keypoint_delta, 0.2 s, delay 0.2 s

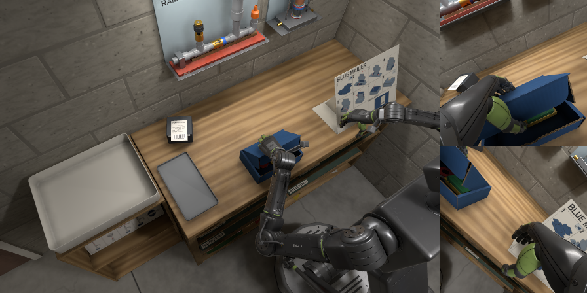R 583 1070 726, 4 100 -4, -66 5 75, 62, tips 15 8 124, 21 85 125, 4 85 125, -13 86 122, -27 88 109. L 237 1092 641, 20 94 26, 49 13 -86, 77, tips 14 -1 124, 21 -91 125, 5 -94 125, -12 -94 121, -27 -91 109. Base. Camera 1990, 0 86 51, 100 0 0

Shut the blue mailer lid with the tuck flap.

R499500501501500499501500499t500500500i500500500m500500500r500500500l500500500 L507524488487498522507500486t501489500i499507501m499505501r499502501l499504500 B500500500
